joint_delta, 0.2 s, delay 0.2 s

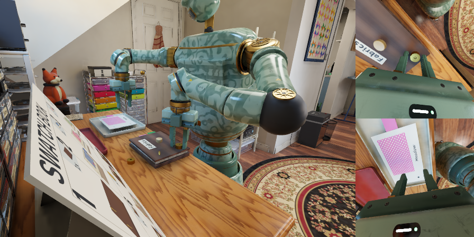R joints 106 65 -98 131 -124 103 -55, 402 -258 110, 0 1 -100, -100 0 0, 44. L joints 76 40 -79 133 110 -122 -17, 368 133 47, 2 0 -100, -52 85 -1, 33. Torso joints 225. Base. Camera 714 567 317, -59 -75 -31, -79 61 2

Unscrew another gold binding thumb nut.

R502501501501501502500500 L449493558501525437003500 T499 B500500500
